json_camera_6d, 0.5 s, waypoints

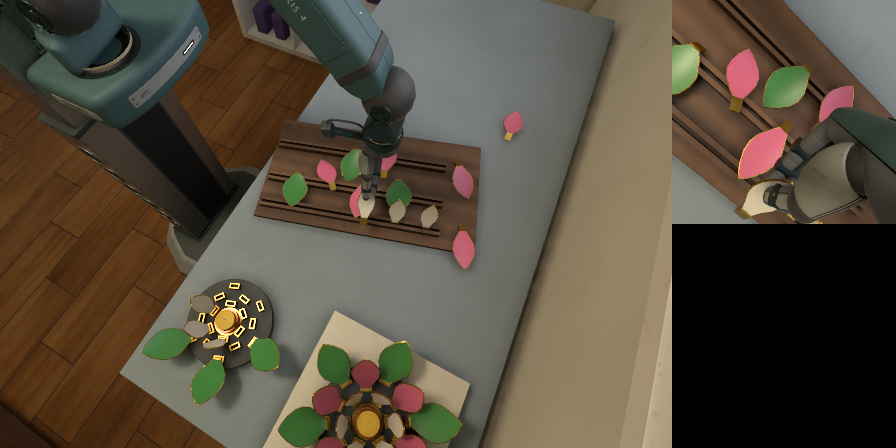R 62 -64 678, -9 85 51, 20 -49 85, 0, tips 15 41 124, 21 55 125, 4 55 125. Base. Camera 710, -4 -39 -92
{"arm": {"position": [0.062, -0.064, 0.678], "rotation": [-0.976, -0.182, 0.124, 0.199, -0.490, 0.849], "gripper": 0.000, "thumb": [0.015, 0.041, 0.124], "index": [0.021, 0.055, 0.125], "middle": [0.004, 0.055, 0.125]}, "base": [0.000, 0.000, 0.000]}

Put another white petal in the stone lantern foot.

{"arm": {"position": [0.021, -0.045, 0.605], "rotation": [-0.864, -0.447, 0.232, 0.429, -0.410, 0.805], "gripper": 0.000, "thumb": [0.016, 0.048, 0.121], "index": [0.021, 0.050, 0.123], "middle": [0.004, 0.053, 0.124]}, "base": [0.000, 0.000, 0.000]}
